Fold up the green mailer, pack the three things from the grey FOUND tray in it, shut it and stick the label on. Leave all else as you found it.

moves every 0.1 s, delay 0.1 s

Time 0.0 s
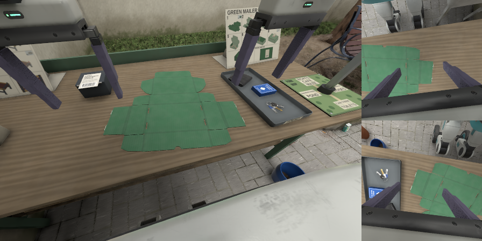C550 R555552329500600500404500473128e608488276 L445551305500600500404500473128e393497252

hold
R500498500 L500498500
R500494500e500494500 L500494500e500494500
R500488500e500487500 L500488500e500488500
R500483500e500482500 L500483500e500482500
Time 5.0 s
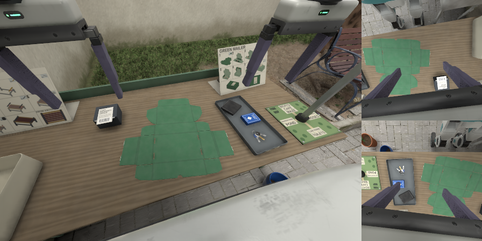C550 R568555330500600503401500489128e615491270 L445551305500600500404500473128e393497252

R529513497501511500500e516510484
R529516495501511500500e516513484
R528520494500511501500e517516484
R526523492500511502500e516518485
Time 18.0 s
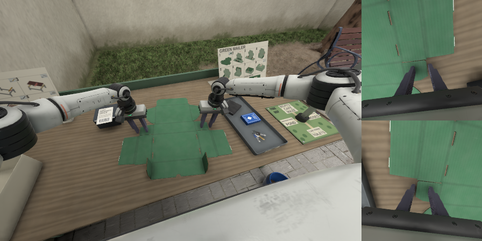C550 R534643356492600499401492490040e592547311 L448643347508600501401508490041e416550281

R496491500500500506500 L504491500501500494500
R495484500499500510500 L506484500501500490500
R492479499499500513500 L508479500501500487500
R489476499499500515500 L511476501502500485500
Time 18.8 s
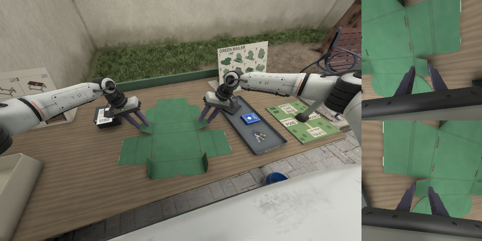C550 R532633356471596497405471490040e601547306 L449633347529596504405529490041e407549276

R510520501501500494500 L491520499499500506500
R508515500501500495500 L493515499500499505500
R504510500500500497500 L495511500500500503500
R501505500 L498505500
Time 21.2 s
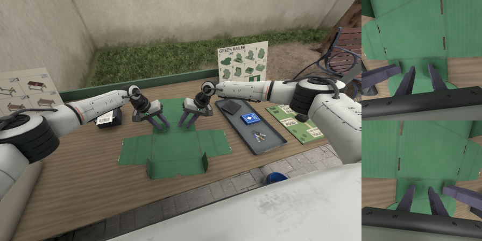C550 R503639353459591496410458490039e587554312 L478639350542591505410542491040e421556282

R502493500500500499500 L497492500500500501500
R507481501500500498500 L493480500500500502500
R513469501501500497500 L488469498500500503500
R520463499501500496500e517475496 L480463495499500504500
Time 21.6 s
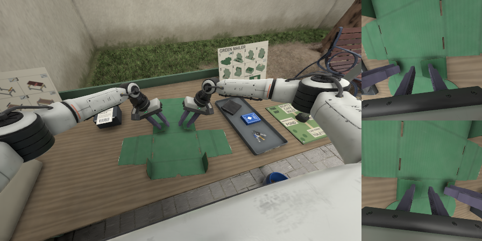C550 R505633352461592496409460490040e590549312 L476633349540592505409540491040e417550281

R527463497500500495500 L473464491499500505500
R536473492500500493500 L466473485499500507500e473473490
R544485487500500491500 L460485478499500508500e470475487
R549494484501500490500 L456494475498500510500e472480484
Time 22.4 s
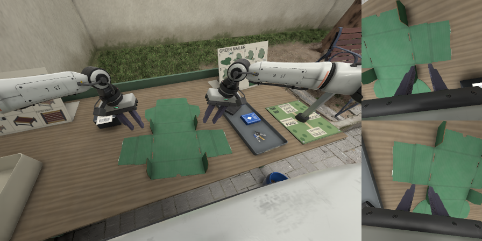C550 R540621343483599499402483490039e612539299 L444621332517599503402517489040e393534268

R537527478500500495500 L469527472499500505500
R531526481500500496500 L473527474499500504500
R526522484500500497500 L478522479499500503500
R518516489500500497500 L485516486
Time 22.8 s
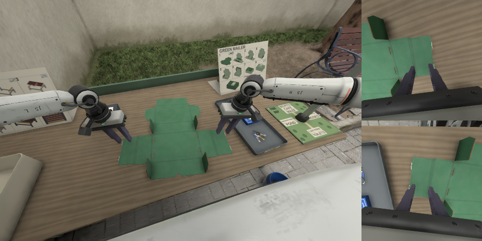C550 R555631334490599499401490490039e619541291 L431631321510599502401510489040e386537261

R511510493 L491510491
L496504496500501501500
R501501499 L499501499
hold
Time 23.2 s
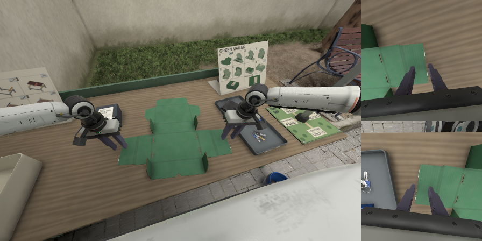C550 R559635331492600499401492490039e621542289 L428635317509600501401509490040e384538259

hold
R500505500 L500505500
R499511501 L501511500
R499518501 L502518501e506506507
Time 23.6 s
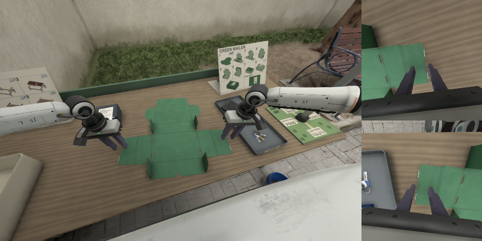C550 R559637331492600499401492490039e620542290 L428637317508600501401509490040e385539260

R498521501e494503507 L504521501500499500500
R495514499 L506514500
R491504500 L508504500500500499500
R494496499500499503500 L506496501500500497500
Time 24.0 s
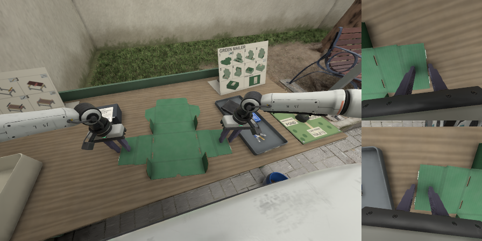C550 R557643331492600499401492490040e617544293 L430643318508600501401508489040e387541262

R497491500500499506500 L503491501501500495500
R496486500499500509500 L504486501502500491500
R494483499499500511500 L506482500501500488500
R492480499499500514500 L509480500501500486500
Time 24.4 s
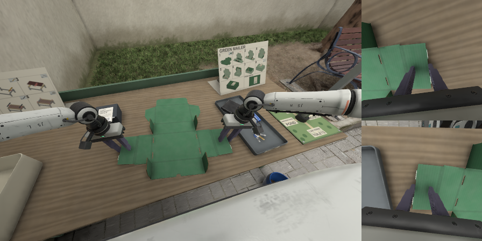C550 R556639331483599498402483490041e621542288 L431639318517598502402517489041e383541257

R488478499499500515485 L512479501502500486485
R482482499 L518483502
R478488498500499501473 L523489502500501499473
R481495498500500490500 L519495502498500510500
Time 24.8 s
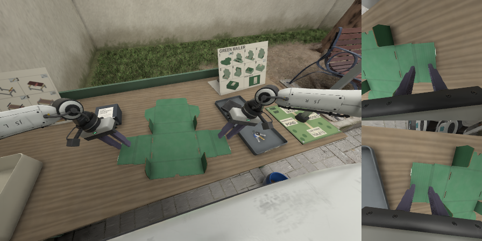C550 R551632331470595497405469490039e623542286 L436632318531595504405531490037e381540256

R484499498501500482500 L516498502498500518500
R487500499502500478500 L513499502498500522500
R491498500503500478486e463493536 L509499501498500521486
R495498500502500486500 L504499501499500514500
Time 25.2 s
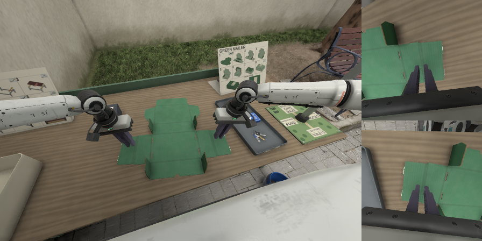C550 R544631330496600499401496489003e609540301 L443631319504600500401504489004e395534269

R498498500501500494500 L501499500499500506500
R497496499501500493500 L504495500499500507500
R493491499501500488500 L507490501499500512500
R489483499501500487500 L511483502499500513500
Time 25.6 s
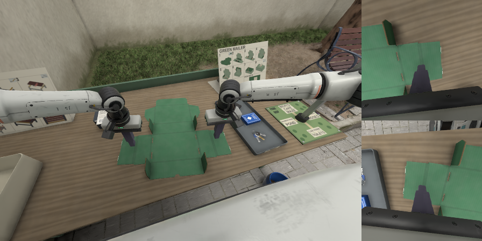C550 R543629330511599502401511489000e601539307 L445629319490599499401489489000e403531275

R486476499501500490500 L514476502499500510500
R481473498501500494500 L519473501499500506500
R478475497500500497500 L522475502500500503500
R477481497 L523481502e521488507
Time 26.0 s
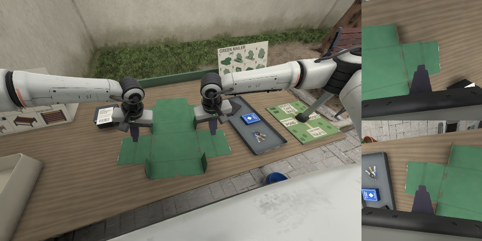C550 R536619329524597503404524490000e589534313 L452619320477597498403476489000e413525279

R477486498 L523486502e519491506
R482491498 L518490502
R489495499 L511494501
R495498499 L505498501
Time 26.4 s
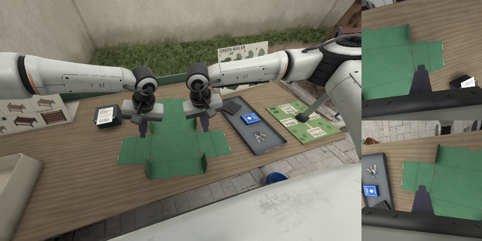C550 R527613328525597503404525489000e583532315 L460613321476597498404476489000e419523281

hold
hold
hold
R504503501500500501500 L496503499500500499500
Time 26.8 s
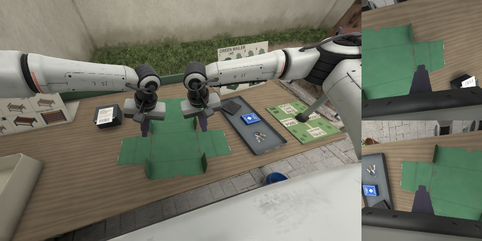C550 R526613328524597503404525490000e583532315 L461613321476597498404476489000e419523281

R509506501500500502500 L491507499500500498500
R517512501499500505500 L482512499500500495500
R524518502499500508521 L474517498500500493521
R532523503499500510500 L466523497501500490500
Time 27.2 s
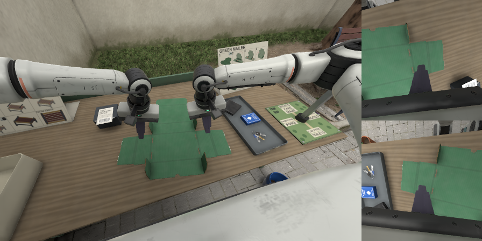C550 R533618329517598502402517489000e593535311 L454618320483598498402483489000e410525278

R537526503499500511532 L461526496501501489532
R539527504499501511500 L458527496501501488500
R539527504499501511528 L458528496502500488511
R536527504499500510500 L462528496501500490500
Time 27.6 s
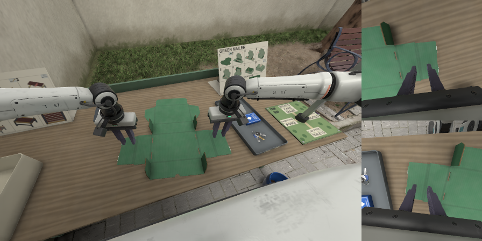C550 R550630330500600500401500490040e613541297 L436630319501600500401501490041e391534265

R530526503500500509500 L468526497501500492500
R517525501500500505500 L482524499501500495500
R505522500e499503501 L495522500
R499517500500500500500 L501518501
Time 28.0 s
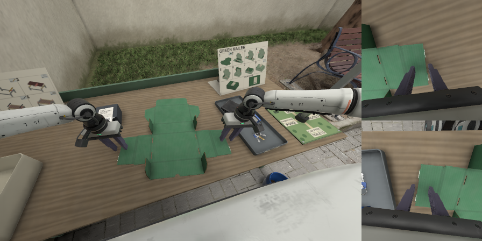C550 R558641331492600499401492490040e619543291 L427641318509600501401509490041e385541260

R499512501 L501513500
R499507500 L501506500
hold
hold
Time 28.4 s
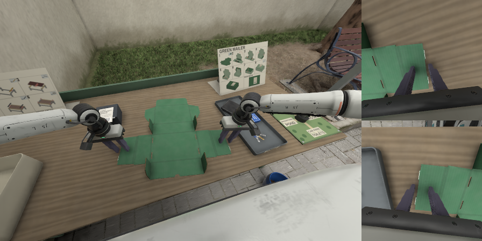C550 R558644331492600499401492490040e618544292 L427644318508600501401508490041e386542261

R497501500 L503502500
R495501499 L505501501
R492500499 L508501501
R491500499 L509501501e504499505
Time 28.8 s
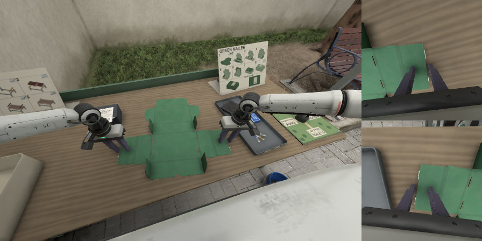C550 R556643331493600499401493490040e617544293 L429643318507600501401507490041e387542262

Re498499502 Le502498503
hold
hold
hold
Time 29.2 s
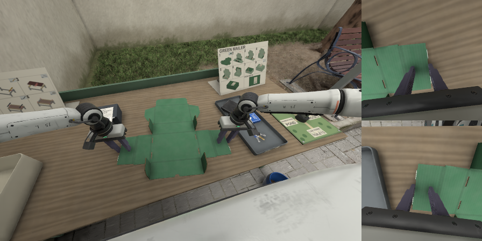C550 R556643331492600499401492490040e617544293 L429643318507600501401508490041e387541262

R498496500500500503500 L504496500500500496500
R497491500499500507500 L504491500501500493500
R496485500499500510500 L505485501501500490500
R495482499499500511500 L507482501501500488500
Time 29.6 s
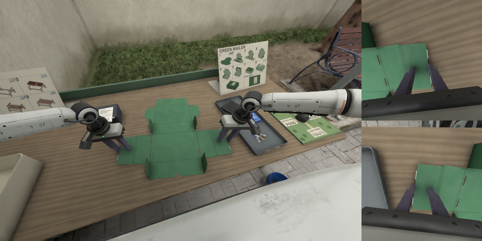C550 R555640331485599498402485490041e620543290 L430640318515599502402515490042e384541259

R492480499499500514500 L509480500501500486500
R488479499499500515484 L512479500501500486484
R482482499 L518483501
R477488498500500500473 L524489502500501499472
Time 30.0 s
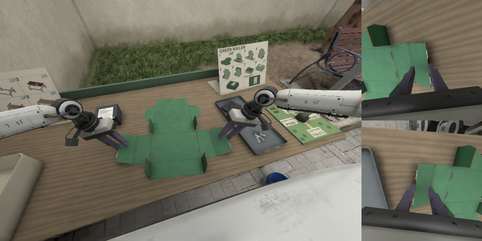C550 R553632331470595497405470491040e624542284 L432632319530595503405530490043e380541254

R474495497500499491500 L527495502499501508500
R471505496501499485500 L528503502498501515500
R478512497501499481500 L527510501497501518500e536485537
R484515498500499481484 L519516501497500519485e538489534
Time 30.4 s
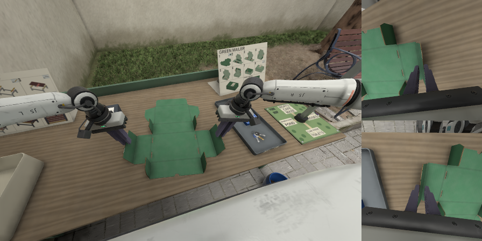C550 R545627332493600501401493490016e613540299 L440627321507600502401507490015e390533267

R490516498500500488500 L510517500498500512500e525501521
R497507501501500495500 L501518499499500505500e510505508
R497504501501500492500e484497512 L500514499499500507500e515502511
R494498501501500487500 L504508499498500513500
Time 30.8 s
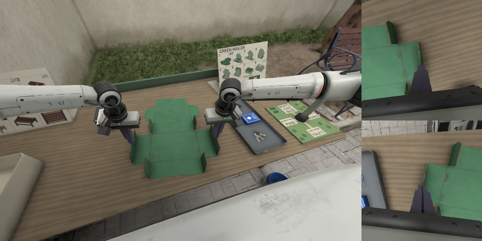C550 R541628330508600501401508490002e603539306 L443626321492600500401492490000e399529273

R490487501501500487500 L508497499498500513500
R487476500501500490500 L512485500499500510500
R482472498500500494500 L518475501500500506500
R479474497500500497500 L522474502500500503500
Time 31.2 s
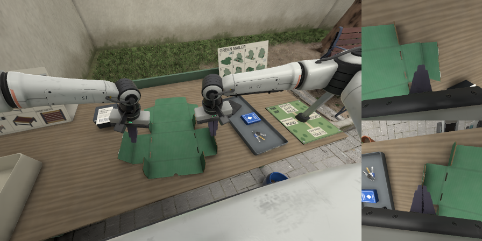C550 R536620329523597502403523490002e591535312 L449620320477597498403477490000e411525278

R476480498 L523480502
R476486498500500499500 L523485502500500501500
R482491498 L518490502
R489495499 L512495501
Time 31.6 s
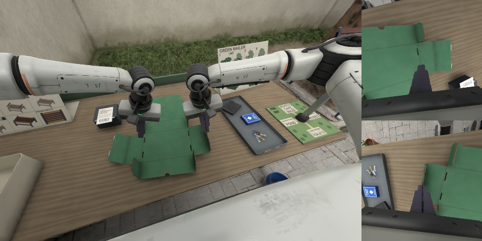C550 R527613328525597502404525490002e583532315 L459613321476597498404476490000e418522281

R495498500 L506499501
R498500500
hold
hold
hold
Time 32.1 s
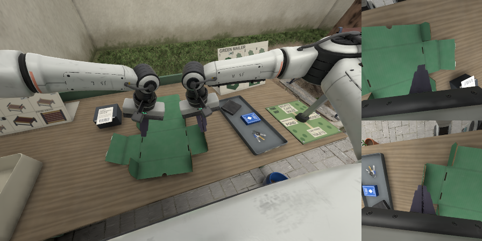C550 R525613328524597502404525490002e581532315 L460613321476597498404476490000e419522281

hold
R503502500500500501500 L495500499500500497500
R507505501500500502500 L489500499500500494500
R511508501500500503500 L482500499501500490500
R515511501499500504500 L476500497501500486520
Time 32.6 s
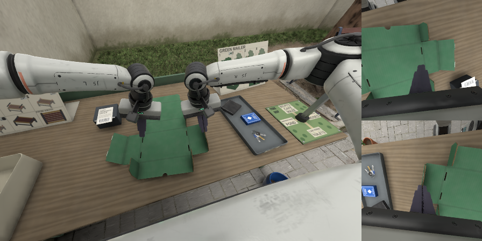C550 R527614328522598502403522490002e586533314 L457613321482598498402482490000e410523277

R516513501499500505500 L473499497502500484500
R517513501500500505500 L472499497502500483529
R517513501500501505500 L472498497501500483500
R517512502499501505500 L473498497501500484537
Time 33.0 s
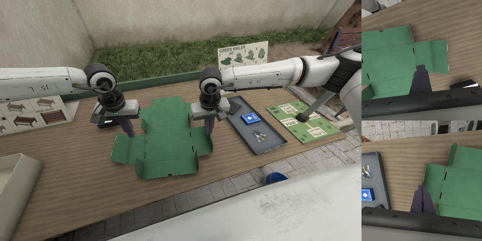C550 R534620328514599502402514490002e597536309 L445612320506600501401506490008e389527263

R517512502499500505500 L473498498501500484500e470512468
R516512502499500505500 L474499498501500485503e475510469
R512509501500500504500 L479499498502500488500
R508506501500500502500 L487499498501500493500
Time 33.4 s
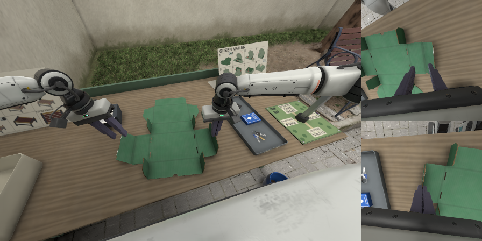C550 R541625329506600500401506490002e606538303 L433611318529596503405529490041e378532250

L494499500500500497500
hold
R501500500 L500500500500500500500
hold
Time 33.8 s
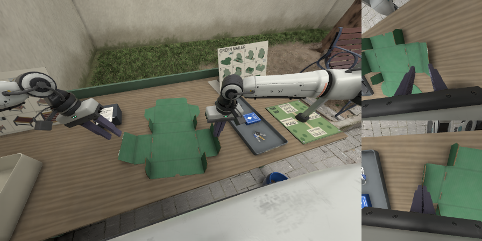C550 R542626329504600501401504490002e607539302 L431611318534594504406534490041e377533249

L500500500
hold
L500503500
L501508500
L501516500
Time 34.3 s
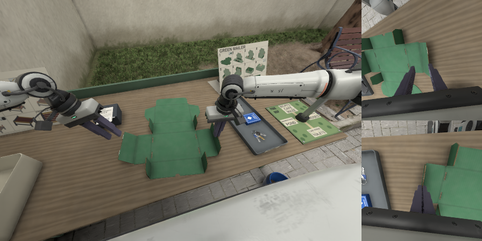C550 R543625330505600501401505490002e607539303 L431612318534594504406534490041e377533249

L501525500
L501531501
L501534501
L506529501500499500488
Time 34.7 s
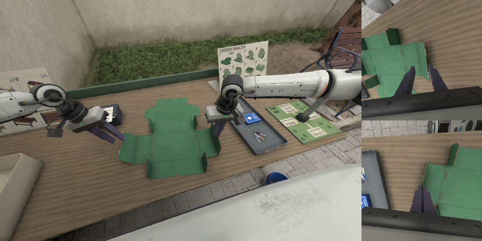C550 R543625330505600501401505490002e607539302 L432623318534594504406534490041e378539251

L515519502500500501500
L519510502499500507474
L519504502498500516500e522484529
L517500502498500522500
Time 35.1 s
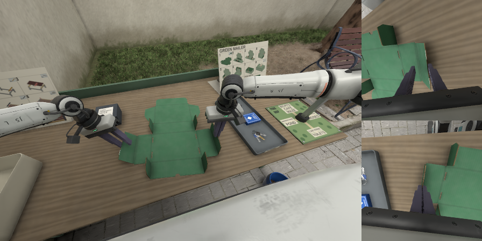C550 R543625330505600501401505490002e607539303 L438631319527596502404527490018e385538259

L513499501498500524500
R500501500500500501500 L508499501499500519486
L503499501500500510500
hold
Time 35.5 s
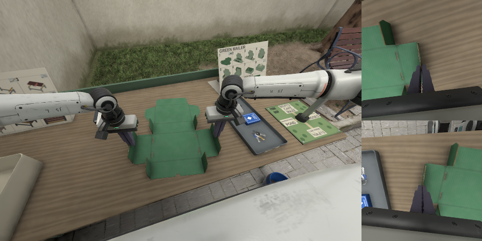C550 R543626329504600501401504490002e607539302 L443631320497600500401497490002e397533271

hold
hold
hold
R498498500500500496500 L502498500500500503500
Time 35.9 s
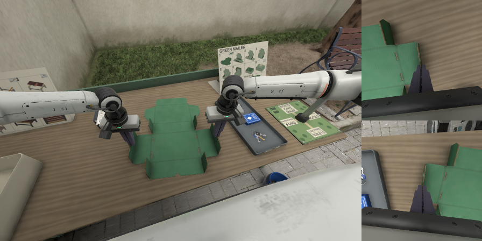C550 R543626330504600501401504490002e608539302 L442631320496600500401496490002e397533271

R495496501500500493500 L503495501499500507500
R491490501501500489500 L507489501499500511500
R487483501501500488500e466488520 L511482501499500512500
R481476500501500491500e465484518 L517475502499500509500
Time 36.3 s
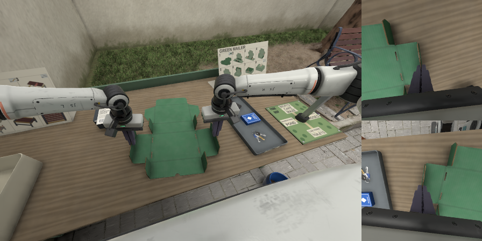C550 R540623330517599502402517490002e596536309 L444627320484599498402483489002e406529276

R476472498500500495500e471486513 L524471502500500505500
R471474497 L529473502
R471480497500500500500 L530479503500501500500
R476487497 L524487502
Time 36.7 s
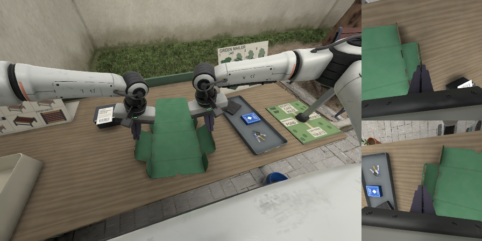C550 R530612329526597503404526489002e584531315 L454616321475597497404475489002e416524280

R484493498 L516493502
R492497499 L508497501
hold
hold
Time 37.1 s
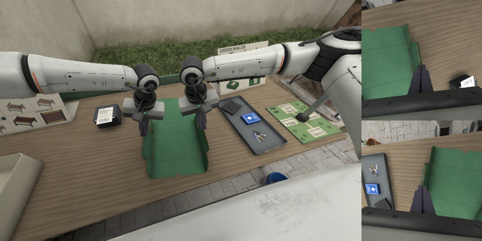C550 R524609328526597503404526489002e580530316 L460613321475597497404475489002e419523281

hold
hold
R504500501500501504500 L497499499501500497500
R508500501500501507518 L492498499501500494518
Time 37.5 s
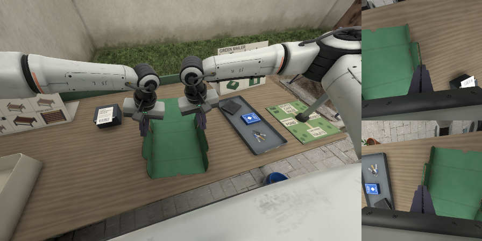C550 R525609328524597503403524489002e582530315 L459613321477597498403477489002e418523281

R514500502499501510500 L487496499501501491500
R517500502498501513523 L484495498501501488523
R519499502498501516500 L482492498501500485500e459498477
R516497501498500517505 L484490497502498484511e459501474
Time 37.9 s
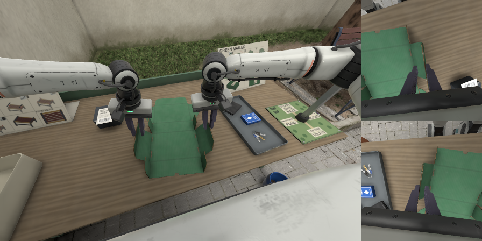C550 R532609329505600501401505490025e600532307 L453610321494600500401494490025e403523273

R501499500498500516500 L491493491501490488500e470502479
R483503499499500515490 L500500485499481493514
R470508498499500514500 L508504481498474497500
R462509497498500514481 L512506478498470499513
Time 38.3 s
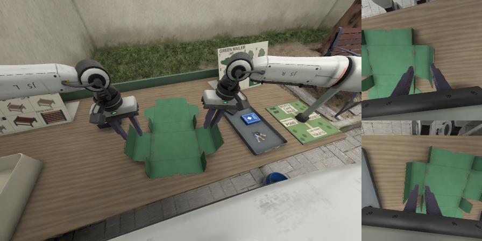C550 R527610329481598499402481490015e608536302 L452609315507600501407507465050e393523266

R458509496498500514500 L513507477498468500500
R457509496499500514500e490510507 L514507477498468500514
R458510497499500514500e492509506 L514507478498468499500
R459511497499500514500 L514507478497468499506
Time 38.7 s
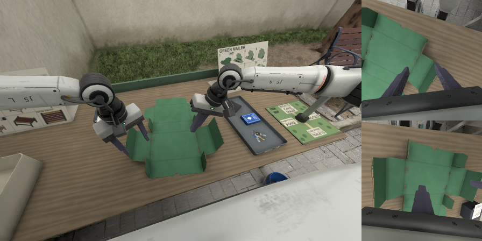C550 R508614327461592496408461490000e604541305 L458613305507600502434506425077e393522266

R458516497499500514500 L511509481497469501500e506496504
R458521497499500515500 L510511484498469502503e508495506
R458525496499500515500 L508513486499469502500e509499507
R459527496499501515500 L507513488499471502503e510501508
